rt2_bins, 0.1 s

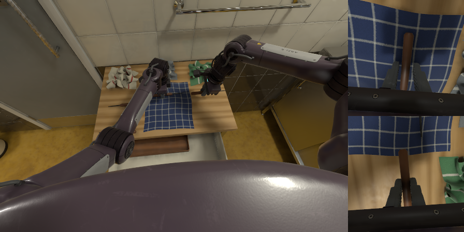R 553 -205 205, 18 17 -97, 98 0 18, 15. L 611 3 142, 9 1 -100, 100 0 9, 26. Base. Camera 121 -9 787, 47 -5 -88, -11 -99 0

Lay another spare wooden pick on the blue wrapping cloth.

0 128 128 128 128 128 128 255 128 128 128 128 128 128 191 128 128 128
